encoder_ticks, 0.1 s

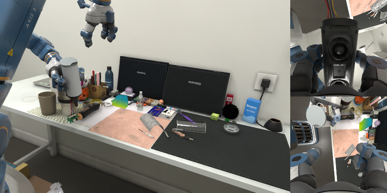R joints -25 24 -10 76 -4 71 21, 524 -69 394, 18 25 -95, 98 -10 16, 70, tips 0 -47 115, 15 46 116, -15 45 116. L joints 10 43 8 87 37 73 138, 494 38 231, -22 -87 -44, 94 -31 15, 51, tips 0 39 115, 19 -35 117, -11 -35 117. Torso joints 91. Camera -92 -522 473, 86 37 -36, 42 -91 5
1760,2326,1939,2911,1998,2859,2286,70,0,-47,115,15,46,116,-15,45,116,2160,2541,2142,3037,2475,2877,3615,51,0,39,115,19,-35,117,-11,-35,117,91

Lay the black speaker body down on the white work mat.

1789,2281,1919,2944,1990,2859,2281,70,0,-47,115,15,46,117,-15,45,116,2102,2559,2130,2976,2415,2865,3626,36,0,10,102,18,-11,108,-13,-12,108,91
